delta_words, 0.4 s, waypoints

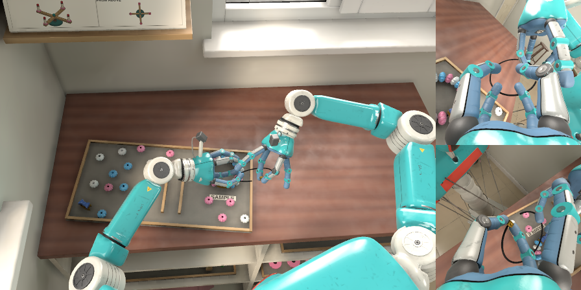R 154 885 517, -39 64 -66, -34 57 75, 6, tips 0 -9 122, 80 0 119, 0 11 123, -81 0 119. L 88 901 556, 95 23 22, 25 -97 -7, 35, tips 0 24 123, 24 0 123, 0 -24 123, -24 0 123. Base. Camera 1080, 3 82 57, 100 -4 0

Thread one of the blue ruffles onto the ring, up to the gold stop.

R right 1 down 1 near 1 tipnear 7 cw 11 tipleft 15 close 6t500503498i500500500m500493496r500500500 L right 0 open 1t500500501i500500500m500500500r500500500 B500500500
